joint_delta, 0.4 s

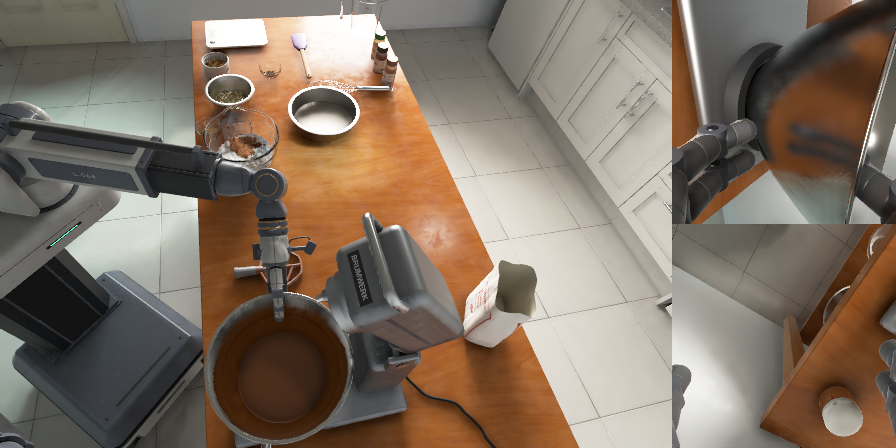R joints -3 103 229 0 -103 -76, 681 -134 182, 0 0 -100, 19 98 0, 126, tips 0 -75 146, 12 74 147, -12 74 147. L joints 25 90 100 52 -78 100, 649 244 138, 52 -61 -60, 39 -45 80, 43, tips 0 32 145, 12 -27 147, -12 -28 146. Torso joints 672. Camera 857 20 906, -24 50 -83, 84 54 8

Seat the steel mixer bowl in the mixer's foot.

L501498501500500498497t500497499m500500500
